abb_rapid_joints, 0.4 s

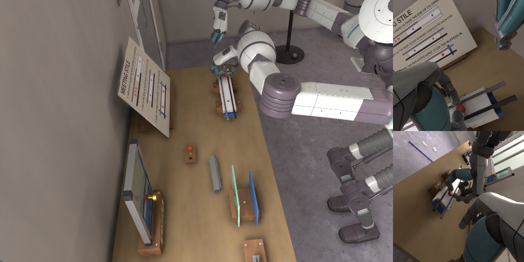R joints 103 75 -49 92 115 -76 -82, 740 -489 143, 44 0 -90, 3 100 1, 47, tips 22 12 153, 22 104 155, 9 55 93. L joints 134 -3 -93 89 62 -92 99, 708 -306 74, 1 -1 -100, -99 -10 -1, 3, tips 24 -40 133, 28 -71 135, 9 -56 79. Torso joints 290. Base. Camera 810 964 1024, 3 -70 -71, -99 5 -10
T_ROB_R: MoveAbsJ [102.8,75.2,-48.9,91.6,115.5,-76.0,-82.1], vmax, fine, tool0;
T_ROB_R: g_MoveTo 47.0;
T_ROB_R: Set_thumb [21.8,12.1,153.2];
T_ROB_R: Set_index [21.5,104.3,154.9];
T_ROB_R: Set_middle [8.7,54.8,93.0];
T_ROB_L: MoveAbsJ [134.2,-3.4,-93.0,88.8,61.5,-91.6,98.5], vmax, fine, tool0;
T_ROB_L: g_MoveTo 3.0;
T_ROB_L: Set_thumb [24.4,-40.3,133.2];
T_ROB_L: Set_index [27.9,-71.2,135.5];
T_ROB_L: Set_middle [8.7,-56.2,79.1];
Set_torso [289.7];
Set_base [0.0,0.0,0.0];

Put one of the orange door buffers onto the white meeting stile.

T_ROB_R: MoveAbsJ [102.8,75.3,-48.9,91.7,115.5,-75.9,-82.1], vmax, fine, tool0;
T_ROB_R: g_MoveTo 47.2;
T_ROB_R: Set_thumb [21.9,11.6,153.9];
T_ROB_R: Set_index [21.5,104.4,154.9];
T_ROB_R: Set_middle [8.7,54.7,93.5];
T_ROB_L: MoveAbsJ [134.6,-3.6,-92.5,88.7,61.9,-92.2,98.1], vmax, fine, tool0;
T_ROB_L: g_MoveTo 0.1;
T_ROB_L: Set_thumb [25.1,-51.4,128.9];
T_ROB_L: Set_index [29.5,-60.0,130.0];
T_ROB_L: Set_middle [8.7,-56.3,79.0];
Set_base [0.1,0.1,0.0];
